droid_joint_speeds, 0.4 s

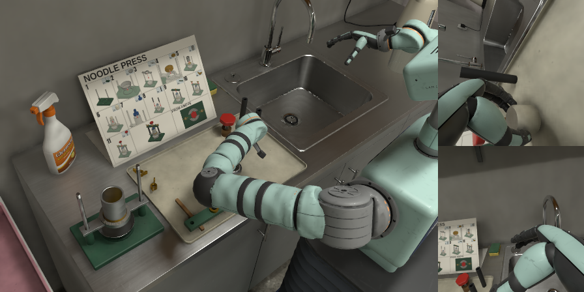R joints -15 92 36 136 -116 51 -98, 397 -274 344, 34 73 -60, 92 -40 3, 81, tips 13 -10 103, 18 89 104, 3 90 105. L joints 66 31 -74 91 56 -54 18, 515 -20 39, 41 13 -90, -30 96 1, 39, tips 13 -13 104, 18 -64 105, 4 -64 106. Torso joints 341. Base. Camera -88 760 996, 47 -53 -71, -69 -72 8

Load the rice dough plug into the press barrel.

[0.00, 0.00, 0.00, 0.00, 0.00, 0.00, 0.00, 0.00, 0.000, 0.000, 0.000, 0.000, 0.000, 0.000, 0.000, 0.000, 0.000, 0.00, 0.00, 0.00, 0.00, 0.00, 0.00, 0.00, 0.74, 0.000, -0.006, -0.001, 0.001, 0.006, 0.000, 0.000, 0.005, -0.002, 0.000, 0.000, 0.000, 0.000]
